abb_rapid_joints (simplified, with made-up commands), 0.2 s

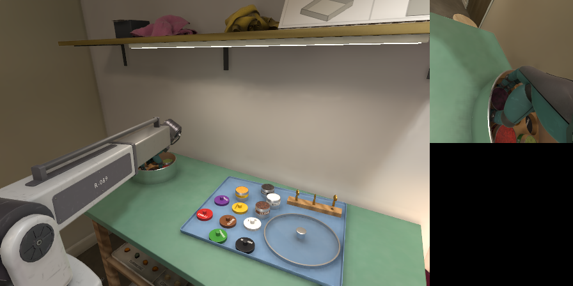R joints -4 85 241 36 -92 -106, 727 155 44, 5 0 -100, -31 95 -2, 45, tips 15 15 122, 24 75 123, 7 74 123, -8 28 65, -17 31 57. Torso joints 654. Base. Camera -137 -440 586, 88 29 -38, 31 -95 -3
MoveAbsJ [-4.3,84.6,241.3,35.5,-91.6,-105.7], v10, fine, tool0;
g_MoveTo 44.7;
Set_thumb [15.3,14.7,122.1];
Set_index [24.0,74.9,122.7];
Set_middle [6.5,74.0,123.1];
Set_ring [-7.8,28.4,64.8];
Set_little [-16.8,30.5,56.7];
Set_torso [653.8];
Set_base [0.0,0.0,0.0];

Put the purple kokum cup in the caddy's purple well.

MoveAbsJ [-4.3,84.5,241.6,35.5,-91.6,-105.8], v10, fine, tool0;
g_MoveTo 30.1;
Set_thumb [15.3,19.7,121.2];
Set_index [24.0,72.8,122.7];
Set_middle [6.5,70.0,122.1];
Set_ring [-8.0,28.4,63.1];
Set_little [-16.3,30.6,57.5];
